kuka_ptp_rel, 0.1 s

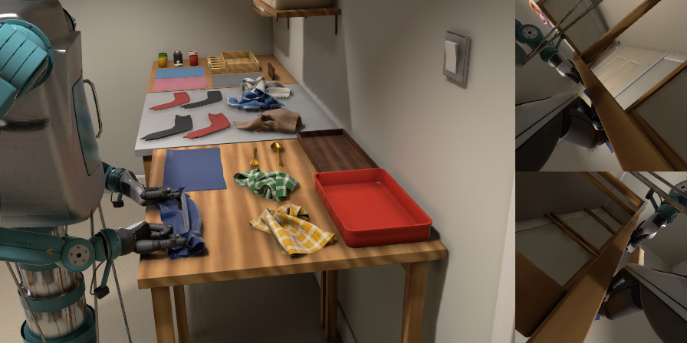R joints -38 8 -15 109 -24 23 -70, 305 -137 28, 98 -20 -9, 20 98 0, 0, tips 14 41 125, 16 54 126, 7 45 63. L joints -36 9 -11 108 -51 30 -42, 307 115 28, 100 0 -8, -1 100 -1, 0, tips 15 -39 125, 17 -53 126, 7 -45 63. Torso joints 342. Base. Camera 277 -1233 603, 17 92 -37, 98 -19 -3

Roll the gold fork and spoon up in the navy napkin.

R: PTP_REL {A1 -0.04, A2 -0.01, A3 0.01, A4 -0.01, A5 0.00, A6 0.06, A7 -0.02}
L: PTP_REL {A1 -0.04, A2 -0.03, A3 0.02, A4 0.00, A5 0.01, A6 0.04, A7 -0.05}
L: GRIP(0.5)
